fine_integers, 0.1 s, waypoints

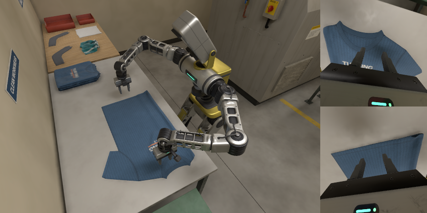R 442 -330 104, 0 0 -100, -100 0 0, 51. L 444 293 104, 0 0 -100, 100 0 0, 48. Base. Camera 670 699 973, -31 -63 -71, -89 46 -1
44226,-33019,10399,22187,-22180,-33,5053,44364,29283,10375,-22238,-22180,63,4833,0,0,0

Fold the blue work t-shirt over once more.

50451,-32853,7299,22262,-22288,229,5053,50338,29123,7231,-22338,-22250,-132,4833,-5,0,-1
